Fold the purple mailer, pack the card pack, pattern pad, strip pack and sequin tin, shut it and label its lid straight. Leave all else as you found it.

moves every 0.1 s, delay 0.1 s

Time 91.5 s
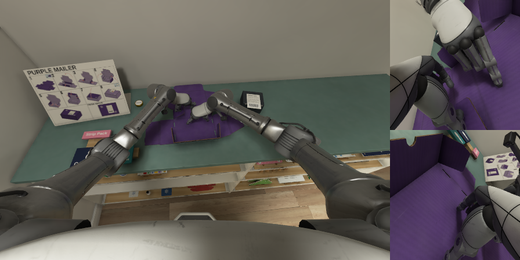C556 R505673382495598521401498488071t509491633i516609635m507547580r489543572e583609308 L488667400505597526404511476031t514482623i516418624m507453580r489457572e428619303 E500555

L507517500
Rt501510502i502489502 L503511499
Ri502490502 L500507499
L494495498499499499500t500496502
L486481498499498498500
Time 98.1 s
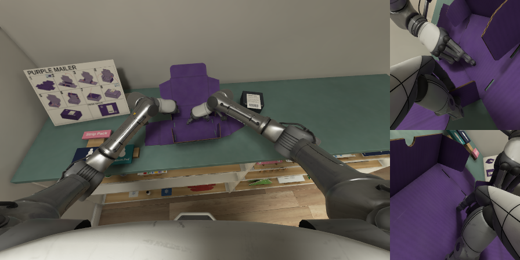C556 R505673382495598521401497488073t509489632i517609635m507547580r489543572e583609308 L469659388499583555400504493000t518458622i520444623m507451567r489454560e407627284 E500555

L503509487504500502500t502480491
L502511487501501502500t502481491i504518488
L502512487t502481491
L502513488t502481491
L501512491499500501500t502481491
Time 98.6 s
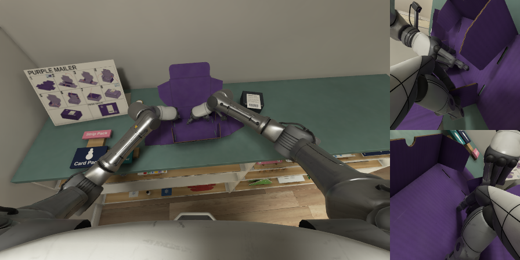C555 R505673382495598521401497488073t509489632i517609635m507547580r489543572e583609309 L470661382497578562400502494000t518458622i520444623m507451567r489454560e406632276 E500555

L501511494t502481491
L501511496499501501500t502481491
L501512498t501481492
L500510500499500501500t501481492
Lt502480492
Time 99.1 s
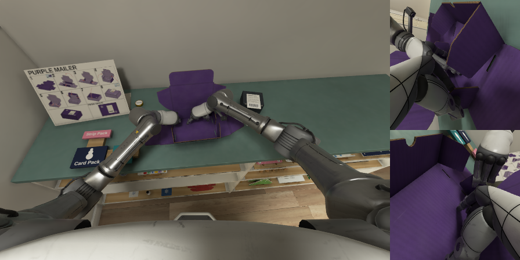C555 R505673382495598521401497488073t509489632i516609635m507547580r489543572e583609309 L470665379497578562400501494000t518458621i520445622m507451567r489454560e406633273 E500555

Lt502480492
Lt501480492
Lt501480492
Lt501480492
Lt501480492
Lt501480492
Lt501480492
Lt501480492
Lt501480492
Lt501480492
Lt501480492
Lt501480492
Lt501480492
Lt501480492
Lt501480492
Lt501480492
Lt501480492
Lt501480492
Lt501480492
Lt501481492
Lt501481492
Lt501480492
Lt501480492
Lt501481492
Lt501481492
Lt501481492
Lt501480492
Lt501481492
Lt501481492i504518488
Rt501506502i502489503 Lt501481492
R503496497499503501500t501510502i500491501 L500507503t501481492
R504476495498507503500t502513502i500490501 L500508503t501481492
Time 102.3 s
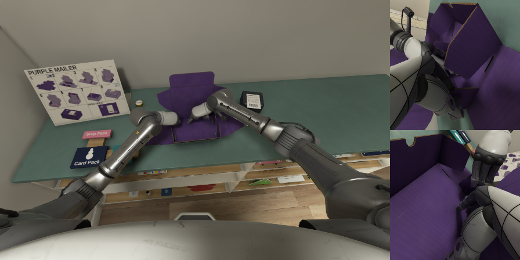C555 R505673382495598521401497488073t509489632i516609635m507547580r489543572e583609310 L470665378496579562400500494000t518459621i520445622m507451567r489454560e407633273 E500555

R503459492498509505500t502512501i500493499 L500508501t502480492i504517490
R501455487499510506500t502510499i500493497 Lt502479492
R501465482498512506500t502509495i500491494 Lt502479492
R500477479497514506500t502509492i499491491 Lt502480491
R499487475496515507500t502509490 Lt502480491
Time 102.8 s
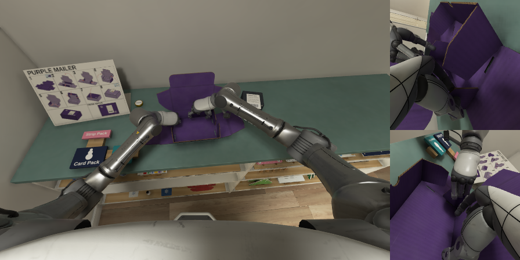C556 R506655376490598520401489505044t512509633i517591633m507547580r489543572e594610303 L470666378496578562400500494000t518459622i520445622m507451567r489454560e406633272 E500555

R499492471496516507500t501505495i500496495 Lt502480491
R499494469497516506500t501504496i500497496 Lt502480491
R499495468497516506500t500504501i501494499m500500499r500500499 Lt502480491
R499495467496516507500t499497503i500500499m500499500 Lt502480491
R499495468496516506500t500500499i500501499m500499500 Lt502480491
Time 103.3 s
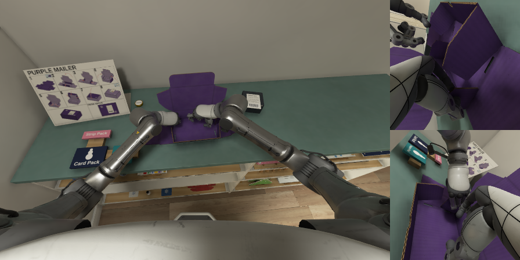C556 R505650360484597518409478535030t514518624i516582624m507547580r489543572e598623285 L470666378496579562400500494000t518459621i520445622m507451567r489454560e406633272 E500555

R499499471497516506500t500503500i501497499m500500499 Lt502480491
R499505475498515507500t500500499i500500499m500501500 Lt502480491
R500516483501510508500t500500499i500501500 Lt502480491
R500527492505504508500t500500497m500500501 Lt502480491
R500527502505500507500 Lt502480491
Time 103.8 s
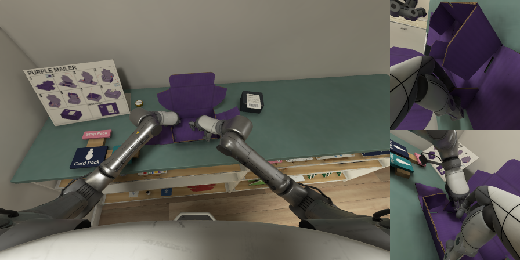C555 R504652346475595519425468559031t514518624i517582623m507547580r489543571e593636262 L470666379496579562400500494000t518459621i520445622m507451567r489454560e407633273 E500555

R500519510504499505500 Lt502480491
R499510515 L499508500501495501500t502480491
R498504516 L499508500503489501500t502480491
R498500514 L500508500506489501500t502480492
R499499510t500500501 L499507499508493503500t502480492
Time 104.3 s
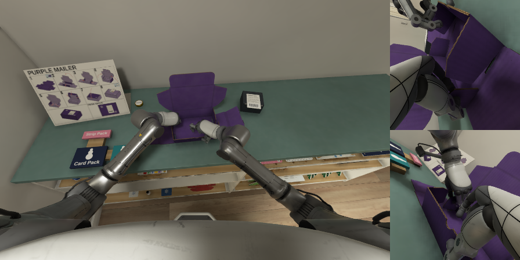C555 R504661352468591525428459556030t514519622i517583623m507547580r489543571e593637260 L470666379491577563401500486000t518459621i520445622m507451567r489454560e410636270 E500555

R498499509 L498507499509496503500t502480491
R498500508 L498507499509497503500t502480491i504517489
R498500505t500501500 L499507498511497504500t502480491
L499507497515497505500t502480491
L499507497518497506500t502480491e521510473
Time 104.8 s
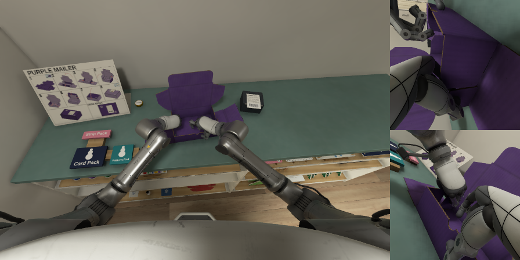C556 R503661356468591525428460557031t514517623i517583623m507547580r489543571e592636263 L470666379483564575402499478000t518458621i520445622m507451567r489454560e418641260 E500555

Rt501502500 L499507497518497506500t502480491e519508475
R500494497 L499506497513499505500t502480491
R500486493499500499500 Lt502480491
R501475495496500495500t500500499 Lt502480491
R504465501493500490500t500499500 Lt502480491
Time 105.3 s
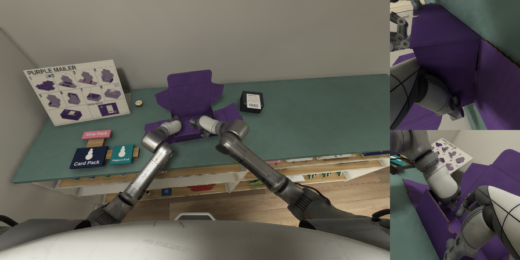C556 R503658355469592524428460557029t515519623i517583623m507547580r489543571e592636263 L470666379476545586403497475000t518458622i520444623m507451567r489454560e424644251 E500555

R519472506494500491500 L499505498504500501500t502480491
R538487509498499496500 Lt502480491
R549498510501499499500e537482497 Lt502480491
R551502510502499499500e536482493 Lt502480491
R551504510e536480493 Lt502480491
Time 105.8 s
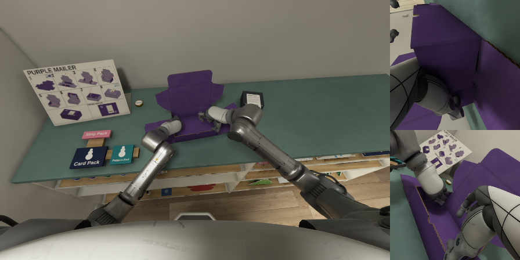C556 R518648358478596519424472558030t514519622i517583623m507547580r489543571e604627271 L470666378476545586403497475000t518458622i520444623m507451567r489454560e424644251 E500555

R551504510501499499500e535477493 Lt502480491
R550504510502499499500 Lt502480491
R550504510502499499500 Lt502480491
R550504510502499498500 Lt502480491
R550504510 Lt502480491
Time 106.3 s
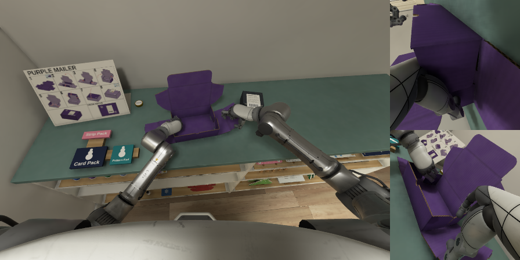C556 R547651364480596521422471556030t514519622i517583623m507547580r489543571e623615266 L470666378476545586403497475000t518458622i520444623m507451567r489454560e424644251 E500555

R550504510501499499500 Lt502480491
R549504510502499499500e518479498 Lt502480490
R534502506e510488499 Lt502480490
R513500502e503495501 Lt502480491
Re499499502 Lt502480491
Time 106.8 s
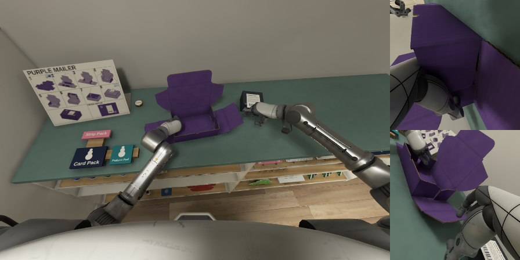C556 R572653369481595524421470554030t514518622i517583623m507547580r489543571e634603264 L469666378476545586403497475000t518458622i520444623m507451567r489454560e423644251 E500555

Lt502480491
Lt502480490
Lt502480490
Lt502480491
R498498498 Lt502480491
R497498498 Lt502480491
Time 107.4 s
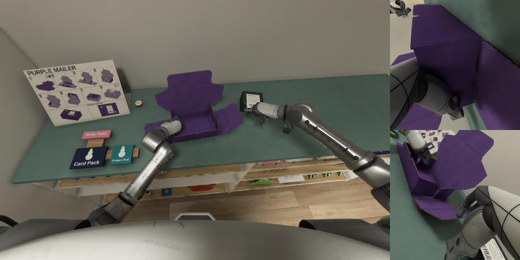C556 R573653369481595524421471554030t514518622i517583623m507547580r489543571e634603264 L470666378476545586403497475000t518458622i520444623m507451567r489454560e424644251 E500555

R498499499 Lt502480490
Lt502480490
Lt502480491
R500502504500498500500 Lt502480491
R504512519501495501500 Lt502480491
R506523529502493502500 Lt502480490
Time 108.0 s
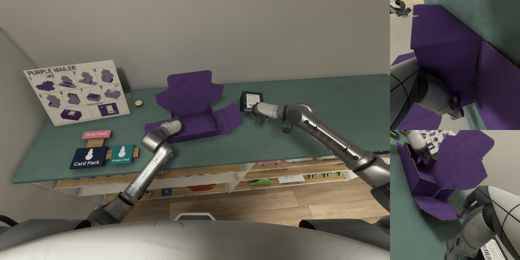C556 R573653369481595524420471553030t514518622i517583623m507547580r489543571e634603265 L470666379476545586403497475000t518458622i520444623m507451567r489454560e424644251 E500555

R503531520504495506500 Lt502480490
R497530506505497509500 Lt502480490
R487517497505496508500 Lt502480491
R478501496505494506500 Lt502480491
R473493496503493504500 Lt502480491
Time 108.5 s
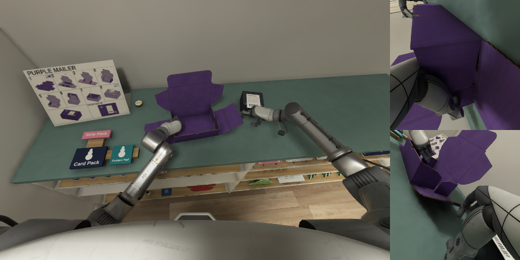C556 R572667378467590528420458542030t514518622i516582623m507547580r489543571e623611272 L470666378476545586403497475000t518458622i520444623m507451567r489454560e424644250 E500555

R473489496502493503500 Lt502480490
R472487496503492503500 Lt502480490
R473487496503492504500 Lt502480490
R473489495502491505500 Lt502480491
R472492495502490505500 Lt502480491
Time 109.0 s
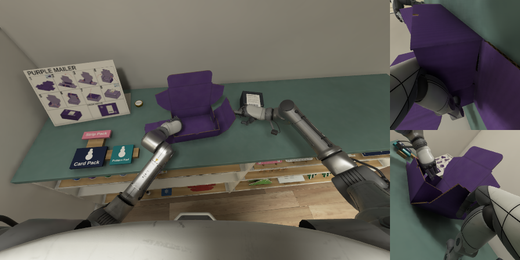C556 R557661376456586528419449528030t514518622i516583623m507547580r489543571e619614274 L470666378476545586403497475000t518458622i520444623m507451567r489454560e424644251 E500555

R472494496502488506500 Lt502480491
R471495496502486506500 Lt502480490
R471494495502485504500 Lt502480490
R471493494501486501500 Lt502480490
R471494493500488497500i500500501e489494521 Lt502480491
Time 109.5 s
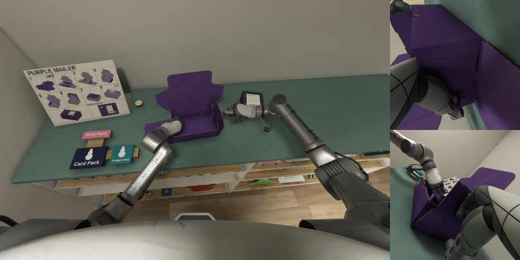C556 R541658373442579519420440506030t514518622i516582623m507547580r489543571e610617283 L470666378476545586403497475000t518458622i520444623m507451567r489454560e424644250 E500555

R471496493500490493500e493491520 Lt502480491
R474499494500492488500 Lt502480491
R477502494500495484500i499505501 Lt502480490
R480505494501498482500 Lt502480490
R484507495501500481500i499507502 Lt502480490
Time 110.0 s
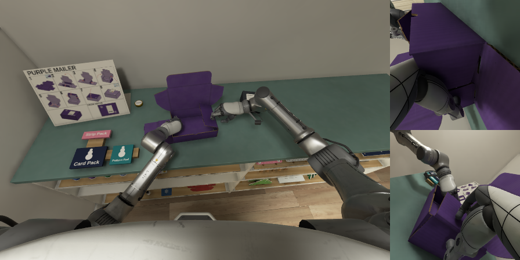C556 R528656370453588509412454492028t514518622i517578622m507547580r489543571e607612292 L469666378476544586403497474000t518458622i520444623m507451567r489454560e424644250 E500555

R489507497501501481500i499505502 Lt502480491
R493507498501502482500 Lt502480491
R496508498501502482500 Lt502480491
R499508499502502484500 Lt502480491
Ri500499500 Lt502480491
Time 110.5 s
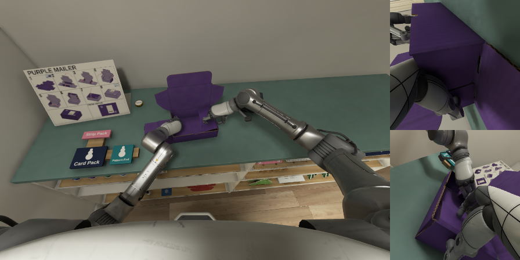C556 R524661369486598511401487493032t514519622i516586624m507547580r489543571e606606298 L470666378476544586403497474000t518458622i520444623m507451567r489454560e424644250 E500555

Ri500498500 Lt502480491
R500501500500500499500 Lt502480491
Ri500497499 Lt502480491
Ri500497499 Lt502480491
R500500499i500497499 Lt502480491
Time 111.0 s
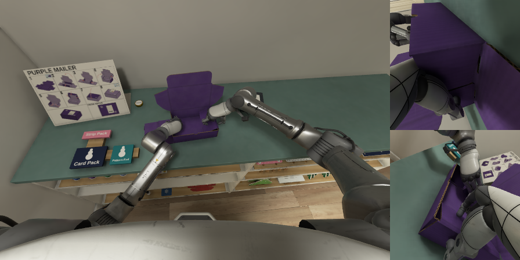C556 R525662369494599512400495494031t514519622i516585624m507547580r489543571e606606299 L470666378476544586403497474000t518458622i520444623m507451567r489454560e425644250 E500555

Rt500501500i500498500 Lt502480491
R500500500500496496500t501504500 Lt502480491
R500500502501493493500i500499501 Lt502480491
R500501503501492492500i500499500 Lt502480491
R500501503501493492500 Lt502480491
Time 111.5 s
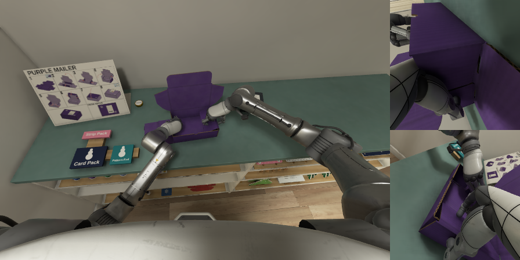C556 R525662369498599512401500489028t515521623i516584624m507547580r489543571e604604302 L470666378476544586403497474000t518458622i520444623m507451567r489454560e425644250 E500555

R500503501502496491500t500501500 Lt502480491
R501505501502499491500t499497500i500497500 Lt502480491
R502505500501501493500t500501499i501493499m500500498r500501499 Lt502480491
R502504500501501495500m500500497r500501498 Lt502480491
R502504501501501495500t500503499i501494499m500500497r500501498 Lt502480491
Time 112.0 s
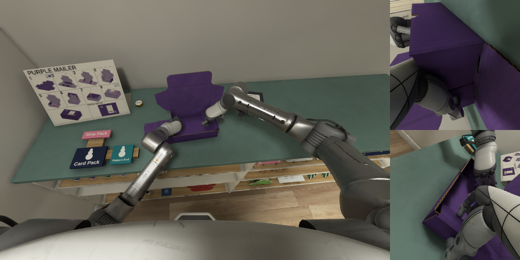C556 R526664370512598514403515483027t515521622i516583623m507547580r489543571e601602306 L470666378476544586403497474000t518458622i520444623m507451567r489454560e425644250 E500555

R503503501501501495500t500503500i501494499m500500498r500500498 Lt502480491
R503503501501500497500t500503500i501494499 Lt502480491
R503504500501500498500t500503500m500500499 Lt502480491
R504504501501501497500t500503500i501494500 Lt502480491
R505505501t500503500 Lt502480491
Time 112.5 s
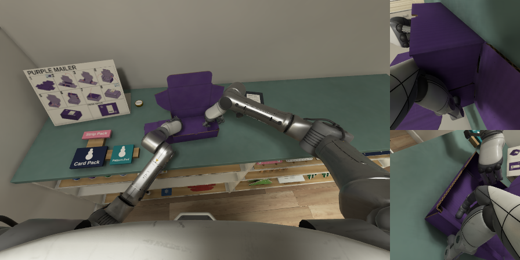C556 R527665371519597516404521484021t516526622i517578623m507547576r489544568e600602307 L470666378476544586403497474000t518458622i520444623m507451567r489454560e425644250 E500555

R505506501501500499500t500503500i500495500 Lt502480491
R506506502501500500500t500503500i500494499 Lt502480491
R506506502t500503499 Lt502480491
R507505501t500503499i501495499 Lt502480491
Rt500503499i501495499 Lt502480491
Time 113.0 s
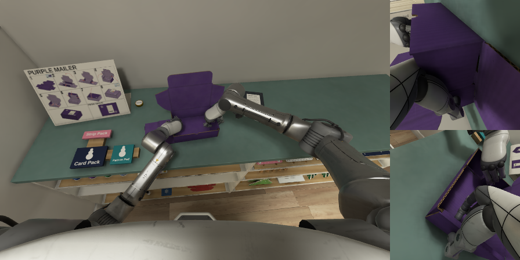C555 R528667372521596518404524484014t516530621i518572623m507548573r489544568e600602307 L470666378476544586403497474000t518458622i520444623m507451567r489454560e425644251 E500555

Rt500502500 Lt502480491
Rt500502500 Lt502480491
Rt500502500 Lt502480491
Rt500503500i501495499 Lt502480491
Rt500503500i501494499m500499502r500500499 Lt502480491
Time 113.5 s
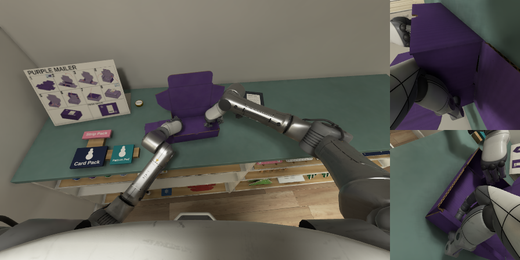C555 R528667372521596518404524484011t517533621i518571623m507548574r489544568e600602307 L470666378476544586403497474000t518458622i520444623m507451567r489454560e425644250 E500555

Rt500504499i501494498m500499501 Lt502480491
R505504501500501500500t500506499i501493498r500500498 Lt502480491
R505505501501501497500t500507499i501493498 Lt502480491
R505506500501501496500t500507499i501493498m500498501r500501499 Lt502480491
R504506500t500508498i501492498m500498500r500501499 Lt502480491
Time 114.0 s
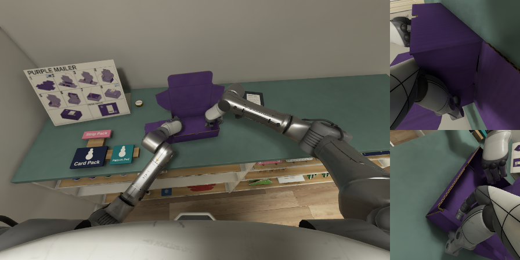C555 R528667372524595519405527485007t517535621i519567622m507549573r489544566e600602307 L470666378476544586403497474000t518458622i520444623m507451567r489454560e425644250 E500555

Rt500509497 Lt502480491
Rt501510497i501492498r500500499 Lt502480491
Rt501511496i501491497m500499500 Lt502480491
Rt501512496r500500499 L498505500t502480491
Rt501513496i502490497m500499499 Lt502480491
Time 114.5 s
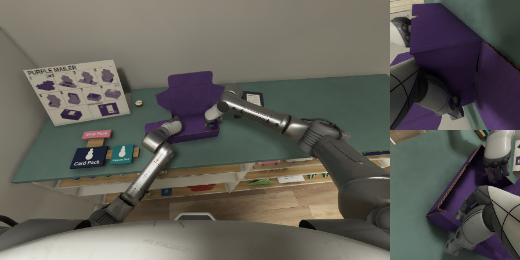C555 R528667372525595519405528486006t517535621i519566622m507548572r489545565e599602307 L470666378476544586403497474000t518458622i520444623m507451567r489454560e425644251 E500555

Rt501513496r500501499 Lt502480491
R504505500500501499500t501514495i502489496r500501499 Lt502480491
R503507500500501496500t501515495i502489496m500499499 Lt502480491
R503508500500501495500t501516495i502488496m500499498r500500499 Lt502480491
R503508499t502516495i502488496r500500499 Lt502480491
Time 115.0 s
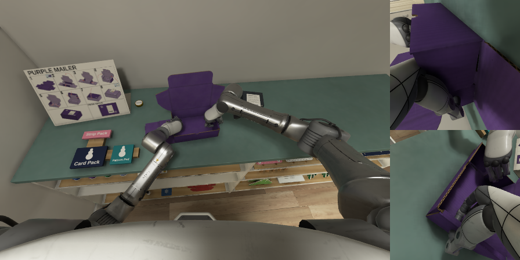C555 R529667372528594519406531486005t517535621i519565621m507548571r489546563e598602308 L470666378476544586403497474000t518458622i520444623m507451567r489454560e425644251 E500555

R503507499500500498500t502517494m500500499r500500499 Lt502480491
R503507499t502518494i502489496m500500499r500500499 Lt502480490
Rt502519494i502489496 Lt502480490
Rt502519494i502489496m500499499r500501499 Lt502480491
Rt502519493r500501499 Lt502480491
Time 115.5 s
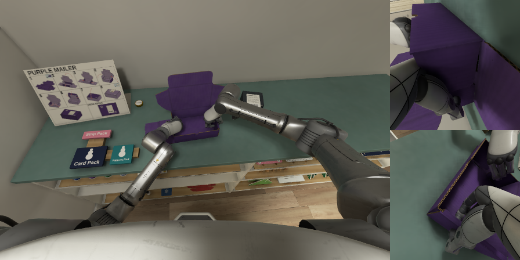C555 R529668372531593520407534487002t518537620i520560620m507550569r489546562e597602308 L470666378476544586403497474000t518458622i520444623m507451567r489454560e425644251 E500555

Rt502519493 L497503500501500500500t501487494i502512493
Rt502520493r500500499 L497499501494500499500t500497499i500503499
Rt502520493 L498496502488501498500t500501500i499500500
Rt502520493 L499496502489501498500i499499500
Rt502520493 L500497501490500498500t500500499i500499500
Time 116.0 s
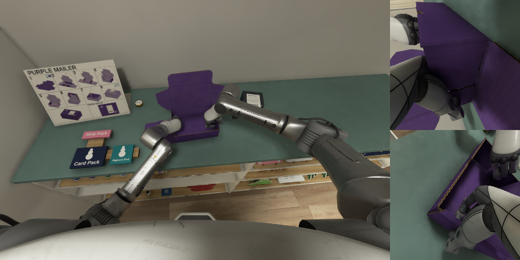C556 R529668372531593520407534487002t518537620i521560620m507550569r489547561e598602308 L470665378477553581403496475000t518459622i520444623m507451567r489454560e421643255 E500555

Rt502520492 L501498500489500498500t500500499i500499499
Rt503520492 L500494500487500497500t499503499i499497499
Rt503520492m500499499 L500481500485501495500t499508500i498490500m500501505r500502504
L500470500484502493500m500501506r500501506
L502467501483502493500t499504501i499494501m500500506r500501506e488483536
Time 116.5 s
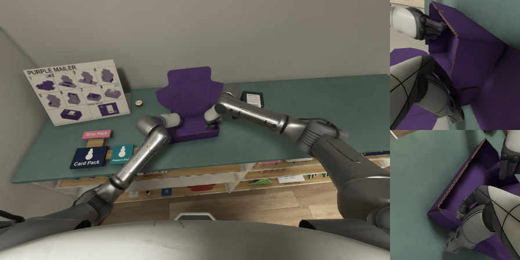C556 R529668372531593520407534487002t518537620i521560620m507550569r489546560e598602308 L470662378481572567403496476002t517463621i519438623m507452568r489454561e414638266 E500555

L507469503482502493500t500500501m500500507r500501506e496482538
L520473506482502493500m500501506r500501505e507482541
L533476510483502493500t500499500r500501504e519482544
L542480513483502493500m500500502e528481545
L546484514483502493500m500500502e533479543
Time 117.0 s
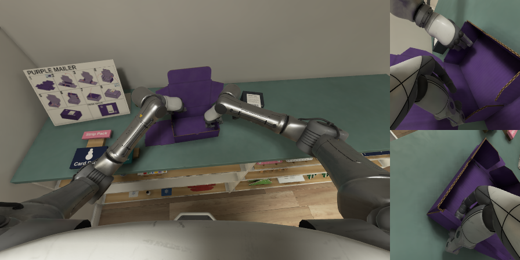C556 R529668372531593520407534487002t518537620i521560620m507550569r489546560e598602308 L478648379493591541402502480008t517467623i518432624m507453578r489456570e415629286 E500555

Ri500491497 L547489514484502493500e536479538
L547493513487502494500e533478534
L546500511491501496500e524478529
L545506509495501497500e517477526
L545509509497501498500e514475525
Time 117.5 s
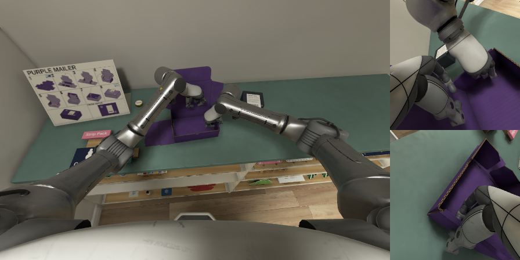C556 R529668371531593520407534487002t518537620i520560620m506550568r489546560e598602307 L504644385504599515402507482008t517466622i518432624m507453580r489457571e432617306 E500555

L539509508498500498500e513475523
L520506504e506486512
L504502501
hold
L499500499500500499500
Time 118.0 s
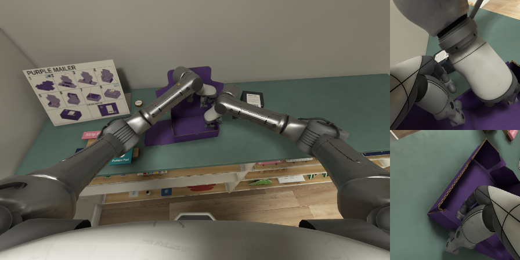C556 R529668371531593520407534486002t518537620i520560620m507550568r489546560e597602307 L520647388506599510402508483008t517466622i518432624m507453580r489457571e437608314 E500555

hold
hold
L509508498500501500500t500497500i500502500
L516515496500502500500t501495500i501505500
L513516496t501495500
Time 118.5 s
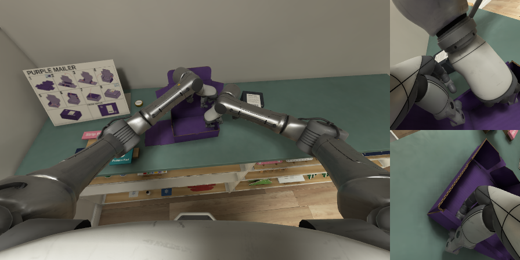C556 R529668371531593520407534487002t518537620i520560620m507550568r489546560e598602307 L521649388507599510402509483007t517466622i518432624m507453580r489457571e438609314 E500555

L505513498501501500500t501495500i501505500
L501510499t501495500i500505500
L499509499500500500500t501495500i500505500
R501506499t504521492i501492498 L499509499t501495500i500505500
R501508499 L499510499t501496500i501504500
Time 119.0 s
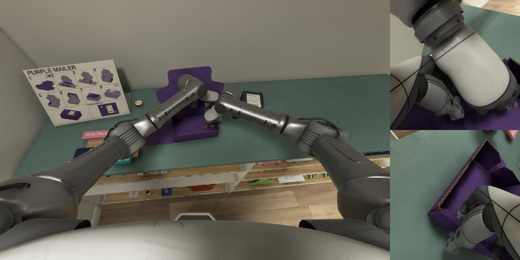C556 R529668371531593520407534487002t518537620i520560621m507550568r489546560e598602307 L525656387507599510402509485000t518458623i519440624m507453580r489457571e442610313 E500555

R501509499 L498513499i500504501
R502510499 L498515499t500497499i500502500m500500499r500500499
R502511499t501518494i502487493 L497518498m500500497r500500497
R502512499t501518494 L496520498t500494497i500502500
Rt501518494 L497521498t501494498m500500497
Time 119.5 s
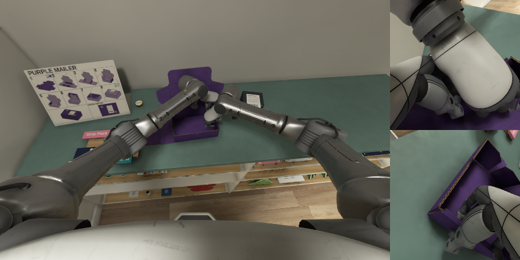C555 R529669373531593520407534487002t518537620i520560620m506550568r489546560e597602309 L526657389508599511402510485000t518456622i520443621m507453579r489457570e443610314 E500555

Rt501519494 L497521498r500499499
Rt501519494i502489495
Rt501519494 L497519498
Rt502519493 Lt501492498i500502504
Rt502519493
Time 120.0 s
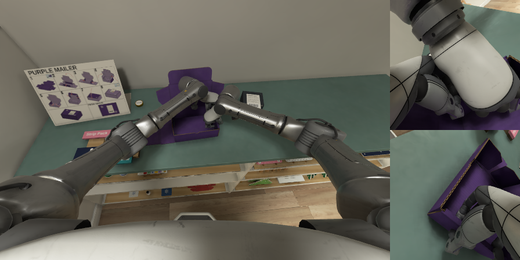C555 R529670373531593520407534487002t517536621i520559619m507550567r489546560e597603309 L526658389508599511402510485000t518457622i521444617m507453576r489456567e444610314 E500555

Rt502519493 Lt501490497i500504503m500500499r500500499
Rt502519493
Rt501515496i501492497 Lt501489496i500505502m500500498r500500498
R503506498t500505499i500497499m500500501 Lt501493497i500502503m499500500r500500501
R502504498t500499500i500501500 Lt500501499i499495505m499500502r500501503
R501502499 L496515497t499506500i498491507m500499504r500501505
R500498499t500499499i500501500 L496511497t499506501i498490507m500500502
R499497499i500501500 L496504497i497489508m500500502
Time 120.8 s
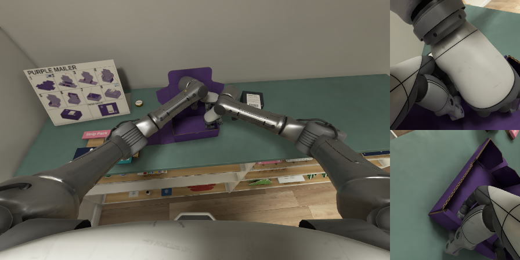C556 R529670372531593520407534487004t517534621i520560619m507550567r489547560e597603308 L526658388508599510402510485000t518459622i521444616m507453577r489457569e443610313 E500555

R497498499t499497500i499504501r500500501 L497497497t500502500i497488509m500500502
R496497499t498492501i498510502m500500502r500498504 L498489498i497486509m500500502
R496496498t498487501i498515503m500498506r500497507 L499483499i497486508
R498497498t498486501i498516503m500499506r500497507 L500486499i499494503m500500501
Rt498492501i498512502m500498508r500499506 Li501504498
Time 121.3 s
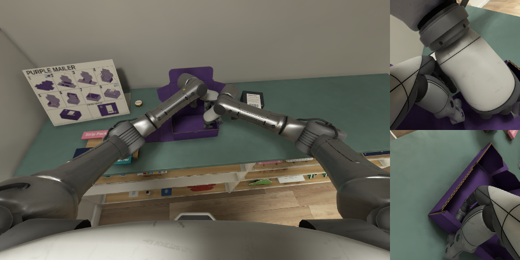C556 R528669370531593519407534487017t516526622i518570621m507549570r489544564e597602307 L525654387507599510402509485006t517463622i517429626m507453580r489457571e441609313 E500555

Rt500498500 Li501507497
Rm500499505r500500502
Ri500501500r500500501
Rr500500501 Li500501499
L499499498
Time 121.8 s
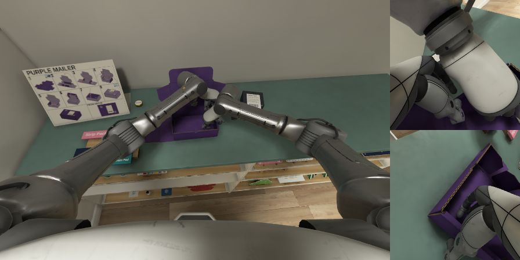C556 R528669370531593519407534487029t515519622i516582623m507547580r489543571e597602307 L525653387507599510402509485004t517463622i518434624m507453580r489457571e441609313 E500555

L498499498
hold
hold
hold
R500488496499500506500 L484489496t499504500i499497500
R501476493498501511500 L468478493t499507500i499493500
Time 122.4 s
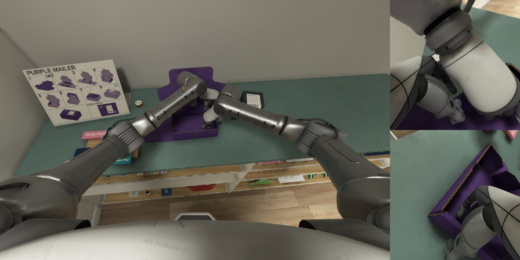C556 R528669370531593519407534487029t515519622i516582623m507547580r489543571e597602307 L524653387507599510402509485004t517463622i518434624m507453580r489457571e440609313 E500555

R502472493497500514500 L460477491t498510500i499491500
R502472496497499516500 L457481490499499499500t498511500i499490500
R498474502497498516500 L454489489499497499500t498511500i499490500
R491477507497498515500 L452497488498496499500
R477485514499499510500 L450501488498496499500
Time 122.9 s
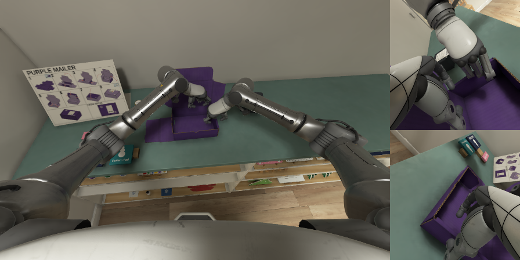C556 R527655369505599515401508485029t515519622i516582623m507547580r489543571e606600303 L504643383508599511402510483024t515477622i517421624m507453580r489457571e421612309 E500555

R464495521501499505500 L449501488498496499500
R460505522502499502500 L450501488498496498500
R464514519502500501500 L450501488498495498500
R478527511 L451501487498495499500
R492537503 L453500487498496499500
